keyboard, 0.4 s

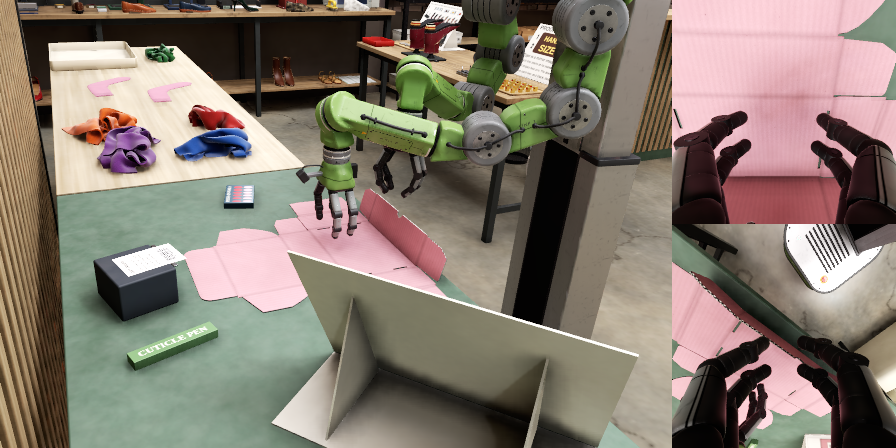R 163 521 1285, -7 99 -12, 90 1 -43, 30, tips 18 -23 147, 18 23 147, -18 23 147, -18 -23 146. L 19 583 1224, 0 100 2, -39 -2 92, 77, tips 18 44 146, 18 -49 147, -18 -47 147, -18 41 146. Base. Camera 637, 2 43 90, 100 -4 0

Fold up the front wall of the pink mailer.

R> a3 r2 s6 i2 q16 j1 L> d8 r30 s45 x34 thumb 0 -13 0 index 0 14 0 middle 0 15 0 ring 0 -14 0
